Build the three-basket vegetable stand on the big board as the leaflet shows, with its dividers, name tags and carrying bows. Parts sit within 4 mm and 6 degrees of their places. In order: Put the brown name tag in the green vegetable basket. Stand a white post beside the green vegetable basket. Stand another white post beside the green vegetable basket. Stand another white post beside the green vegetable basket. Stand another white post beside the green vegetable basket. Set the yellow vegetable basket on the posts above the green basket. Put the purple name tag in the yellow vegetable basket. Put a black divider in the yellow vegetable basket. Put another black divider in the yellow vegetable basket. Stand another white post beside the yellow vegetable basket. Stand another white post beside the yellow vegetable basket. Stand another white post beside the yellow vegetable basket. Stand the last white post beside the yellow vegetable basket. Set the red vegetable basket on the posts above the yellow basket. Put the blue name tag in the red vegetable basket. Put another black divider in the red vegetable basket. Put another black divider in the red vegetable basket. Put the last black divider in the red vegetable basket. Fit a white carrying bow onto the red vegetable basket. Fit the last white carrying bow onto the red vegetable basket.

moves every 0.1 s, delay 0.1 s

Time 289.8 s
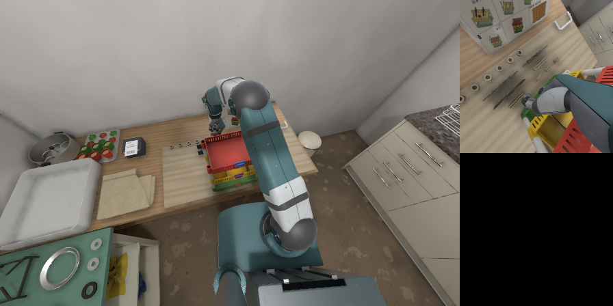C558 R474675391446580474578559520000t542555613i520541564m505542612e512564328 E496558

R487551509502504501500
R489551507502503501500
R491550506502502501500
R494541505502502501500
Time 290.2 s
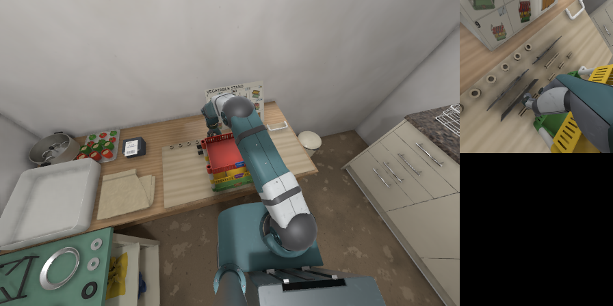C558 R469697395445580477579559517000t542555613i520541564m505542612e507581335 E496558

R496530503
R499515501
R500505500
hold
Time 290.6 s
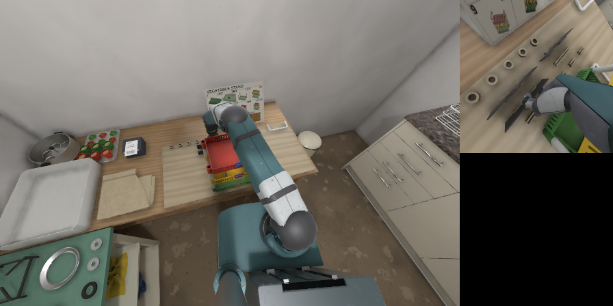C558 R467708396444581479579559517000t542555613i520541564m505542612e505591338 E496558

hold
hold
R501506500
R501513500500501500500
R500517500
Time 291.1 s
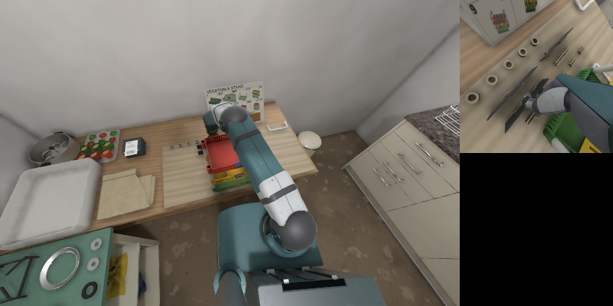C558 R467709396444580480579559517000t542555613i520541564m505542612e505592338 E496558

R500517500
R500516500
R501514499
R500508500
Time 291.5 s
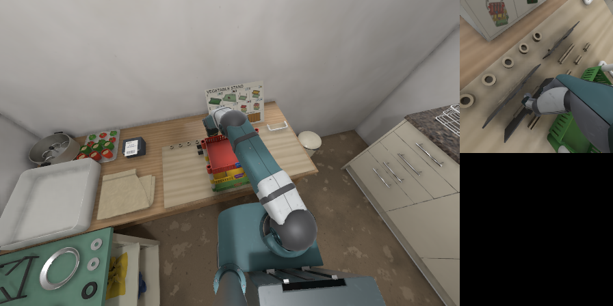C558 R467716396444581480579559516000t542555613i520541564m505542612e504598339 E496558

R500503500
hold
hold
Rt486500502
hold
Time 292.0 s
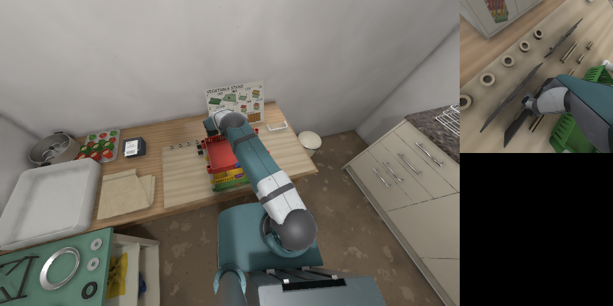C558 R467718396444581480579559517000t542555613i520541564m505542612e504600339 E496558

Rt487501502
Rt489501500
Rt490502500
Rt491502499
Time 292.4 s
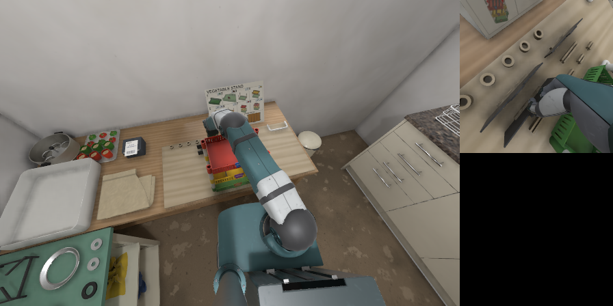C558 R467718396444581480579559517000t523555615i520541564m505542612e504600339 E496558

Rt492502499
Rt492502499
Rt491502498m500499499
Rt491502498m500498499
Rt490502498
hold
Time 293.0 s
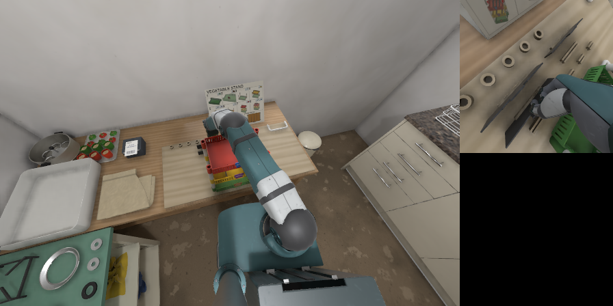C558 R467718396444581480579559516000t520555615i520542564m505542612e504600339 E496558

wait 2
R500499499
R500492499
R500484500500499500500
R501478499
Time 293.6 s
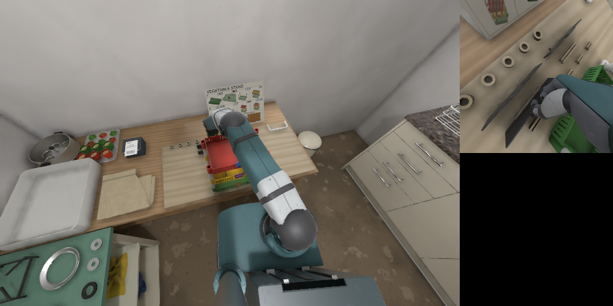C558 R467715396444581480579559517000t520555615i520542564m505542612e504597339 E496558

R501474499500498500500
R500464499499496500500
R499455498498494500500
R499448497498491500500
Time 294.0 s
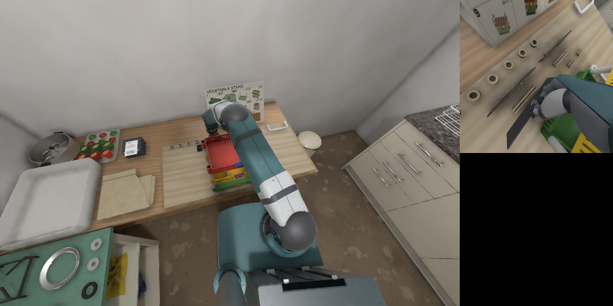C558 R467703396445580478578559519000t520555615i520542564m505542612e505589337 E496558

R500445497498489500500
R500445496498488500500
R500445496498488500500
R500445495498487500500
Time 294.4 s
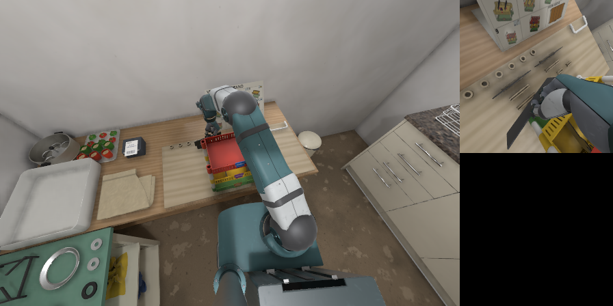C558 R467679393449580467574560530000t520555615i520542564m505542612e507574332 E496558

R501445494498486500500
R502446493498485501500
R503447491498484501500
R505450488498482501500
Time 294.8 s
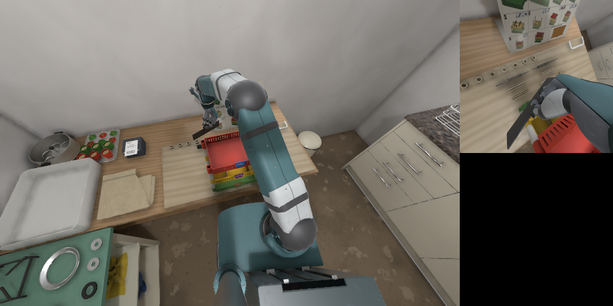C558 R468656390456578456566561544000t520555615i520542564m505542612e510562326 E496558

R507456486498481501500
R510467483498481501500
R512476481498481502500
R514483479499481502500
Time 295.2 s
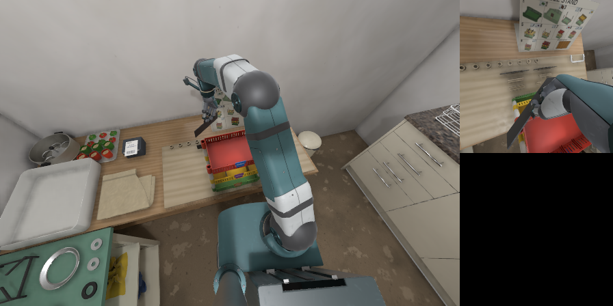C558 R472639383469576443550564559000t520555615i520542564m505542612e514553319 E496558

R514488477499481502500
R514491476500481502500
R514494476500481502500
R514496476500482502500
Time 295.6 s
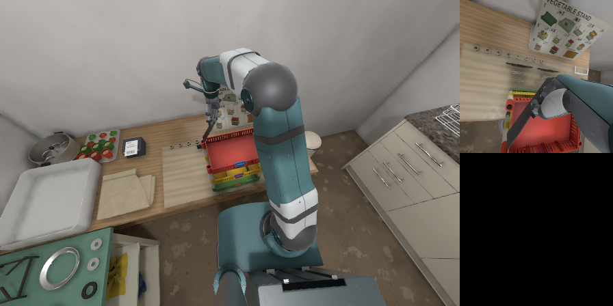C558 R479633371486575436526565571000t520555615i520542564m505542612e520543309 E496558

R514498476500482502500
R514500476500481502500
R514502475500481502500
R514505475501481502500
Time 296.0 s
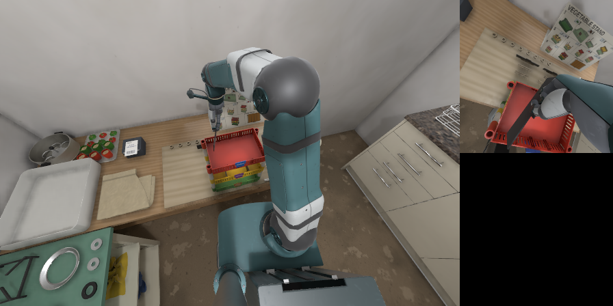C558 R485633362500575434506566575000t520555615i520542564m505542612e522539303 E496558

R513509477501482502500
R511514481500486501500
R507516487500490501500
R503511494
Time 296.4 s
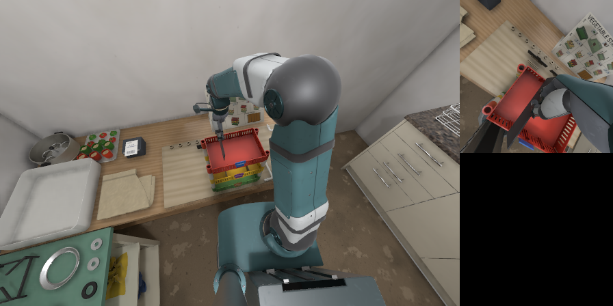C558 R491638353513576437487565575000t520555615i520542564m505542612e525535296 E496558

R501504498
R501500500500500500500
hold
hold
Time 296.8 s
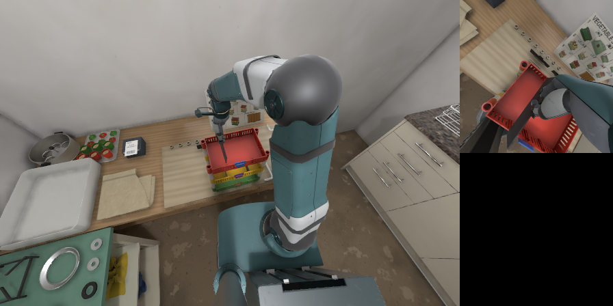C558 R491640352515577437484564575000t520555615i520542564m505542612e526535296 E496558

hold
R502502500
R503504501
R503505501
R501505500
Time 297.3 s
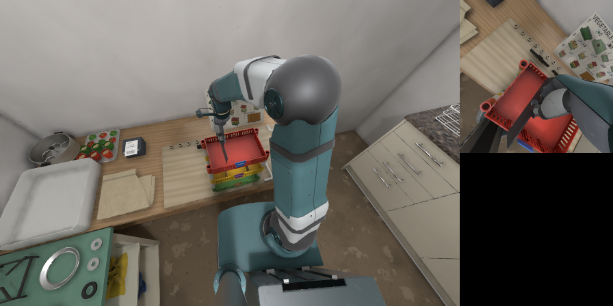C558 R492641352515576437484564575000t520555615i520542564m505542612e526535296 E496558

R500505500500499500500
R500504500
R500503501
R500503501
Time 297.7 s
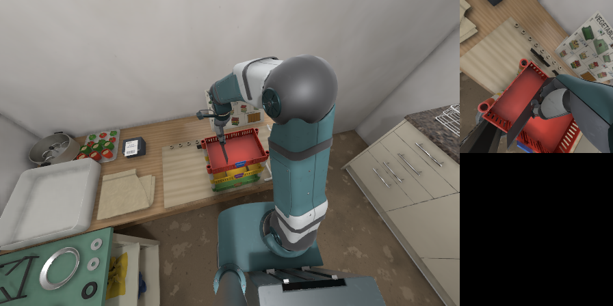C558 R492643352515576437484565575000t520555615i520542564m505542612e525536298 E496558

R500502501
R500501501
R500500501
hold
hold
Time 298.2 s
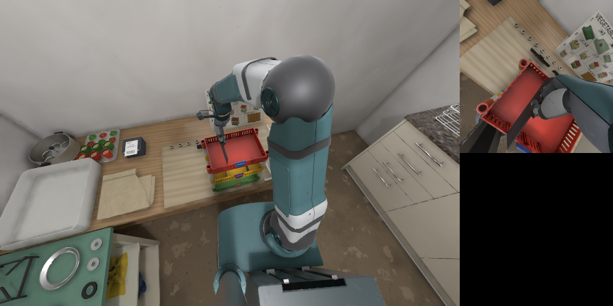C558 R492644353515576437484564575000t520555615i520542564m505542612e525536298 E496558

R500500501
R500501501500501500500
R500503500501501500500
R500504500502500501500
R500503499
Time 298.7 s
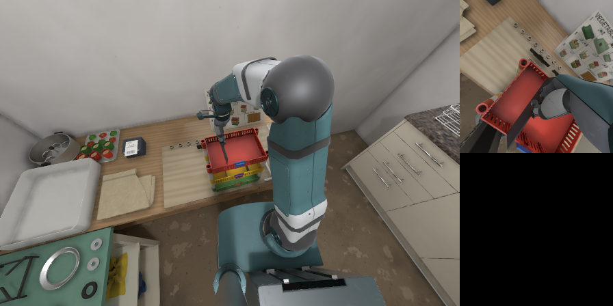C558 R492644353515577438484564575000t520555615i520542564m505542612e525536298 E496558

R501504499502500501500
R500505499
R500506499502500501500
R500509499502500501500
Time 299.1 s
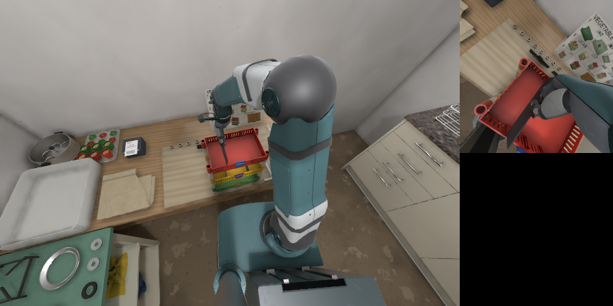C558 R492647352514579440483562577000t520555615i520542564m505542612e525536298 E496558

R500511498
R499512499
R498512500500500500500
R498512500
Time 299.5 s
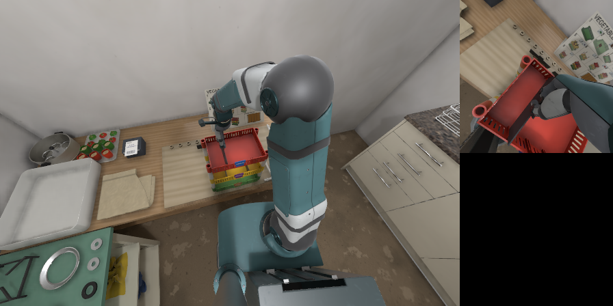C558 R492650352513580441483560578000t520555615i520542564m505541612e524536299 E496558

R499511500t495502499m500501500
Rt494502499m500502500
Rt493502499
Rt491502499
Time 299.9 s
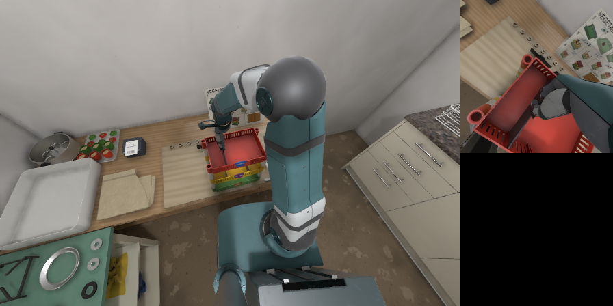C558 R491654352513580441483560578000t520555615i520541564m505542612e523537300 E496558

Rt490502499
Rt489502498m500498499
hold
hold
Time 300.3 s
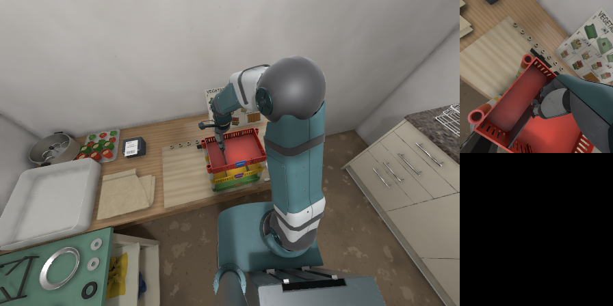C558 R491654352513580441483560578000t520556615i520542564m505542612e523537301 E496558

Rt505499500m500498500
Rm500497499
Rm500496499
R500500500t504500500
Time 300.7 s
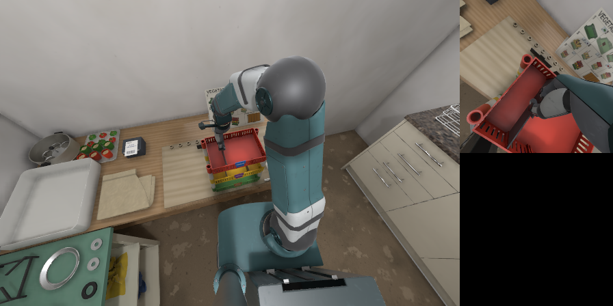C558 R491654352513580441483560578000t525555615i520542564m505540612e523537300 E496558

Rt506500500m500499499
Rt507500500m500502500
Rt506500499
Rt506500499m500502501
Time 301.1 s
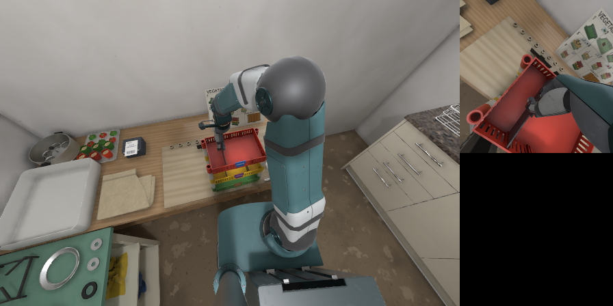C558 R491654352513580441483560578000t531554615i520541564m505540611e523537301 E496558

Rt505500499
Rt504499500
Rt504499499
Rt504500499
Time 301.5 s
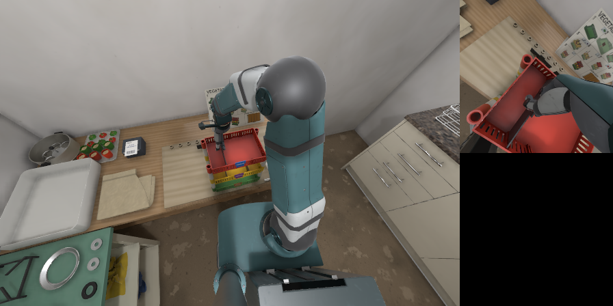C558 R491654352513580441483560578000t538554614i520541564m505541612e523537300 E496558

R500498500
R500489500t503500500
R500478501
R498472505500503500500t501500500
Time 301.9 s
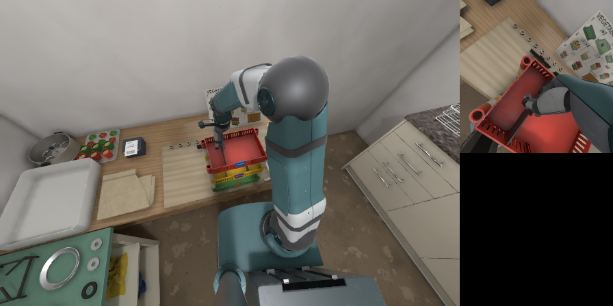C558 R491649352513580441483560578000t542554613i520541564m505541612e525536298 E496558

R496473512500507500500
R491481523500512500500
R488490532500516500500
R486499536500518500500
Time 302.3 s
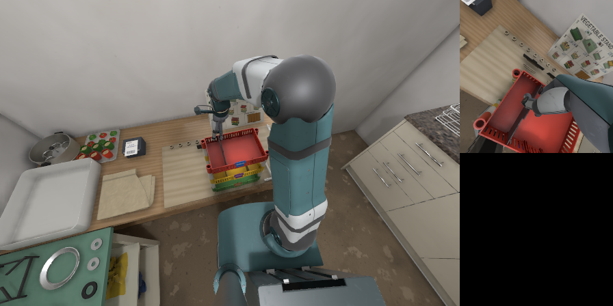C558 R487641361503580440496560580000t542554613i520541564m505541612e524537300 E496558

R486505535500519500500
R487511533500520500500
R489516530501520500500
R490521528501519500500
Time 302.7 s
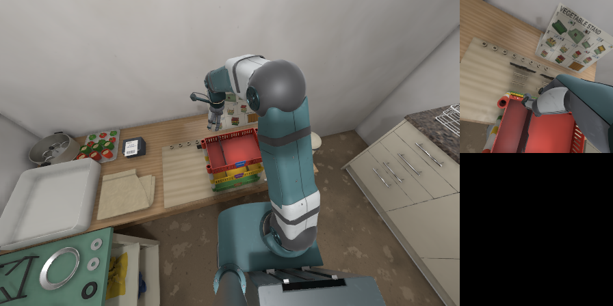C558 R481645375486580441519560577000t542554613i520541564m505541612e520545311 E496558

R490525525501519500500
R491528523501519500500
R492531521501519500500
R493533520501520500500
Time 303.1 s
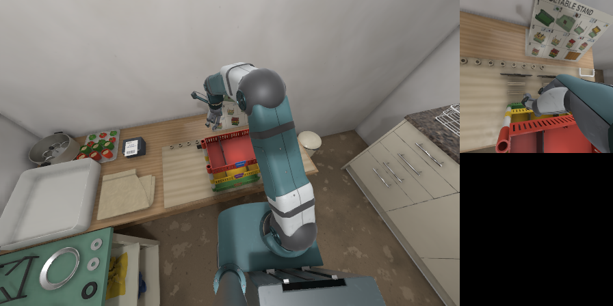C558 R476657386470580448540560569000t542554613i520541564m505541612e516554321 E496558

R493534520501520500500
R493535519500519500500
R493536519500519500500
R493537519501520500500
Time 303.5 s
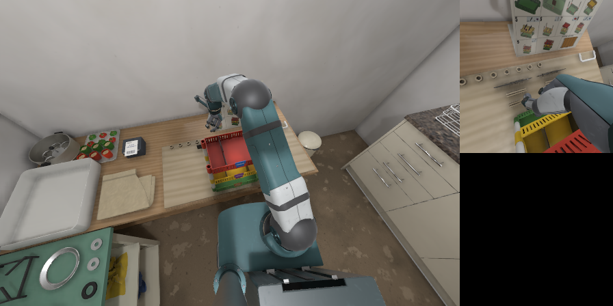C558 R473670394458580457557560556000t542554613i520541564m505541612e513563327 E496558

R493538519501520500500
R493540518501519500500
R493542518501519500500
R493545517501519500500
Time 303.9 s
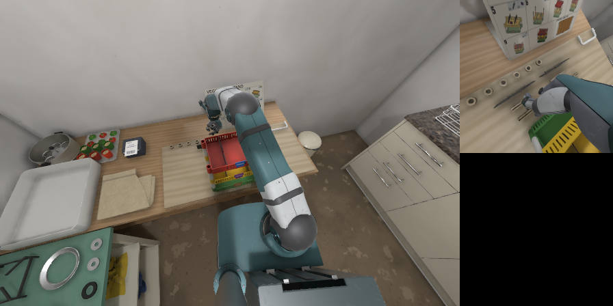C558 R469689404446580473572560535000t542554613i520541564m505541612e509582336 E496558

R493546515501517500500
R495540511501512500500
R497531507501507500500
R499517503
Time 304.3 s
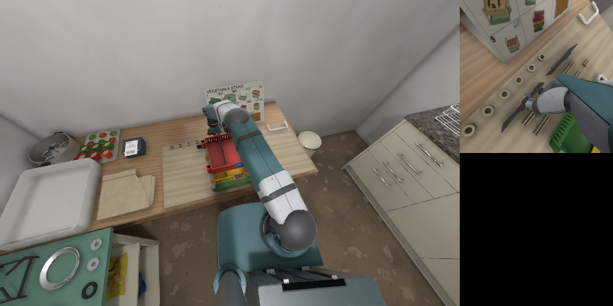C558 R467707409442580484577560521000t542554613i520541564m505541612e507599340 E496558

hold
hold
hold
R500500500500500500500
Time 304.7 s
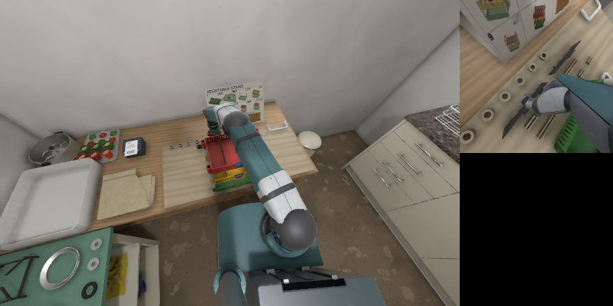C558 R467708409442580485577560521000t542554613i520541564m505541612e507600341 E496558

hold
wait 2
R500506500
R501513499
R501517499
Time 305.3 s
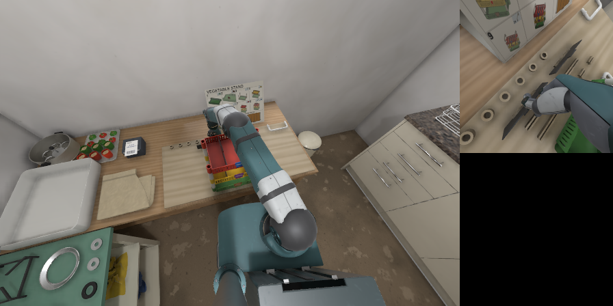C558 R467710409442580484577560521000t542554613i520541564m505541612e507601341 E496558

R501516500
R500515500
R500514500
R500509500
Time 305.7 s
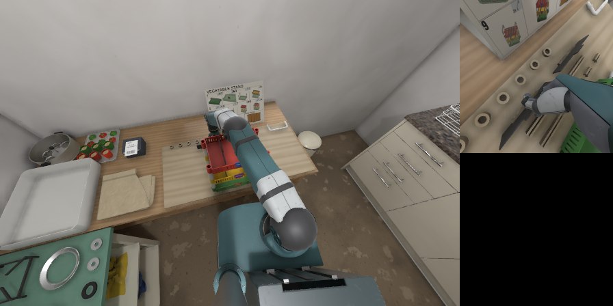C558 R467717409442580484577560521000t542554613i520541564m505541612e506607341 E496558

hold
hold
Rt489500502
Rt486501502
Rt487501501
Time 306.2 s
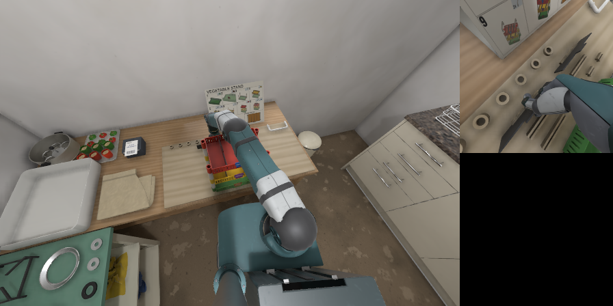C558 R467718409442580485577560521000t539554614i520541564m505541612e506609341 E496558

Rt489501500
Rt490501500
Rt491501499
Rt492502499
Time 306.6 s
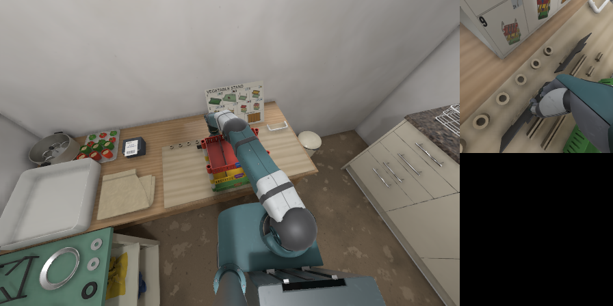C558 R467718409442580485577560521000t522555615i520541564m505541612e506609341 E496558

Rt492502499m500501500
Rt491502499
hold
Rt491502498
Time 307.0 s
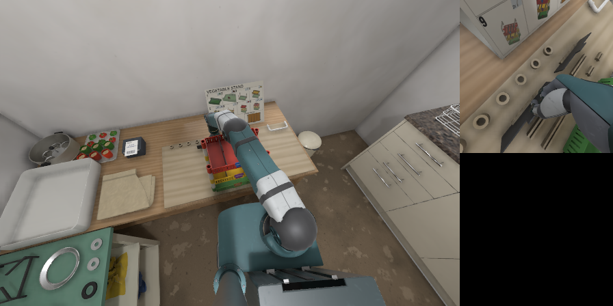C558 R467718409442580485577560520000t520555615i520541564m505542612e506609341 E496558

Rt490502498
R500499501
R500495501
R500490500
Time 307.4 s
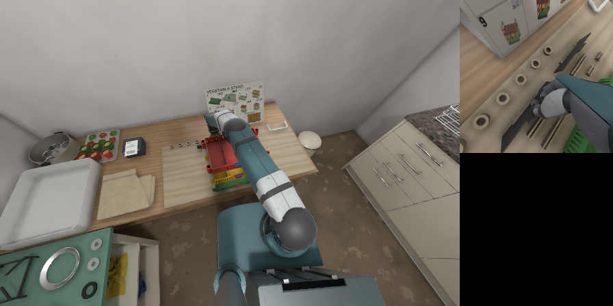C558 R467718409442580485577560520000t520556614i520541564m505542612e506608341 E496558

R500487500
R500487500
R500492500
hold
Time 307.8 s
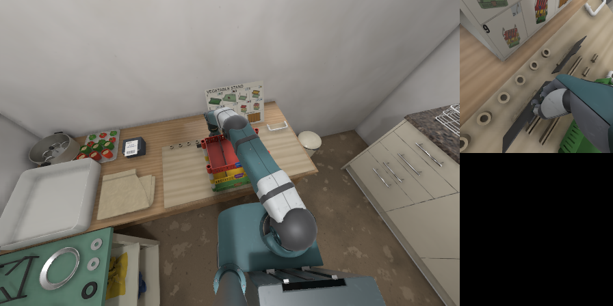C558 R467713409442580485577560521000t520556614i520542564m505543612e506604341 E496558

R501500500
hold
hold
hold
R500490499
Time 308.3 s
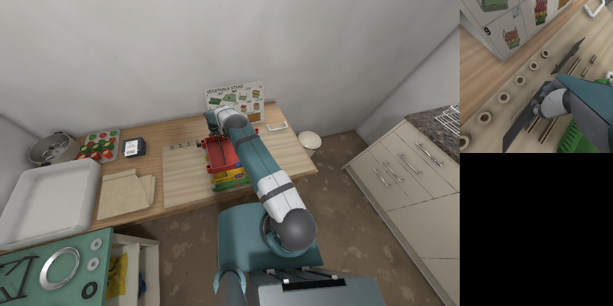C558 R467713409442580485577560521000t520556614i520542564m505543612e507604341 E496558

R501478499499498500500
R504464498498495499500
R508455496497493499500
R510449495497490499500
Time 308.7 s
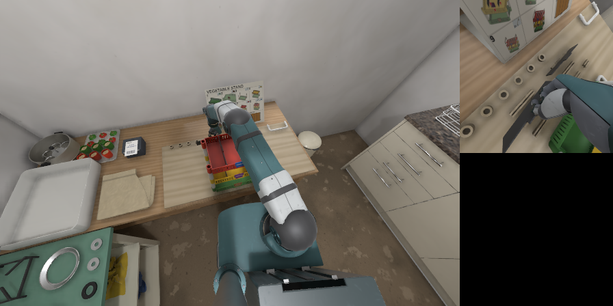C558 R469699408444580479576560524000t520556614i520542564m505543612e508592339 E496558

R511448494496487499500
R512448493494486499500
R513448493494486499500
R514448492494485499500
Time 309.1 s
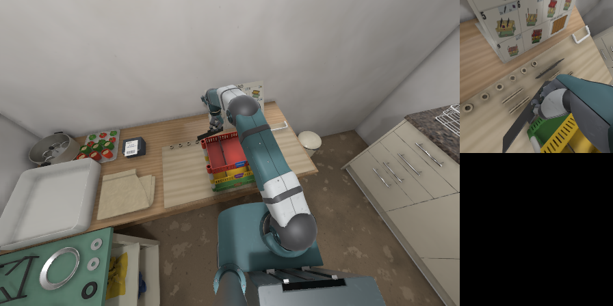C558 R474677405450579464571561535000t520556614i520542564m505543612e512578336 E496558

R514448491494484500500
R514449490494483500500
R515451488494482501500
R515454487494482501500
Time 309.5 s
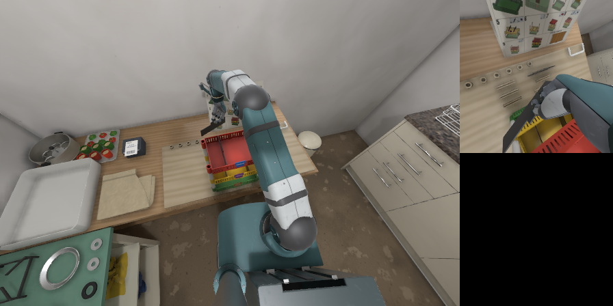C558 R480657400459576449563564545000t520556614i520542564m505543612e515570333 E496558

R515458484495482502500
R515466482496481503500
R515473479497481503500
R515480477499482503500
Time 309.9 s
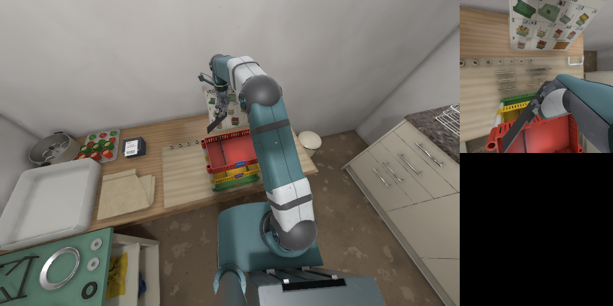C558 R487639391475571434544569557000t520556614i520542564m505543612e520558326 E496558

R515484476500482504500
R514488475501482504500
R514492474501482504500
R514495473501482504500
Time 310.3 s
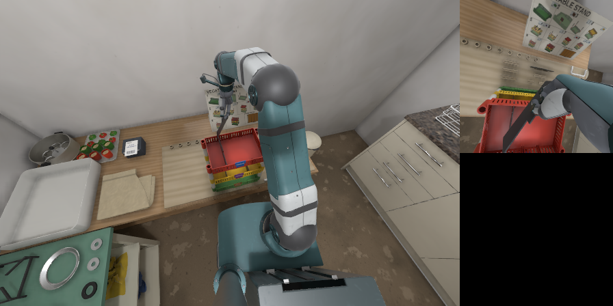C558 R494634380489571430523570568000t520556614i520542564m505543612e524547316 E496558

R514496473502482504500
R513498473503482504500
R513500473503482503500
R513505473502482503500
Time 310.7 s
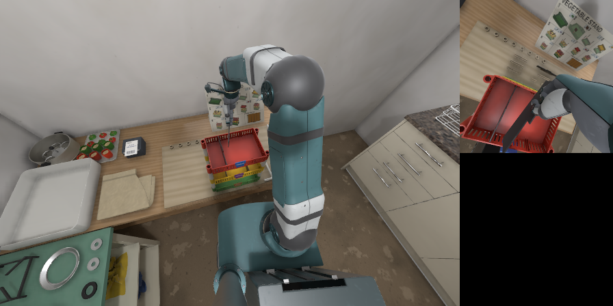C558 R501633368504574433500567574000t520556614i520542564m505543612e528539305 E496558

R513509475502483502500
R510514480502487502500
R507516486502491501500
R503511493
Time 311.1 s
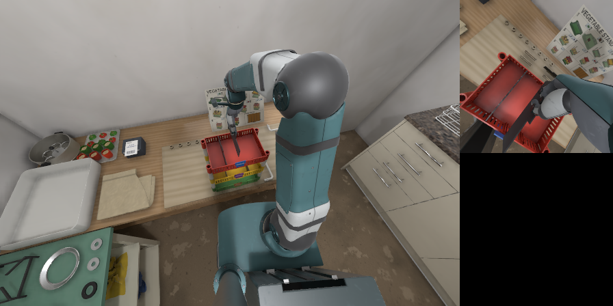C558 R505639360515576437483565574000t520556614i520542564m505543612e530535300 E496558

R501504498500499500500
hold
R500500500
hold
hold
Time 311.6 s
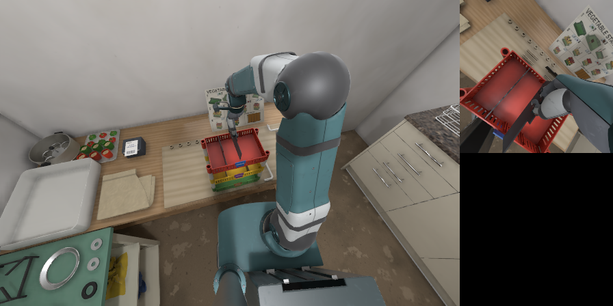C558 R506640359516576437482565574000t520556614i520542564m505543612e530535299 E496558

R500502500
R500504499
R501504499499501500500
R501504500
R500505500500500500500
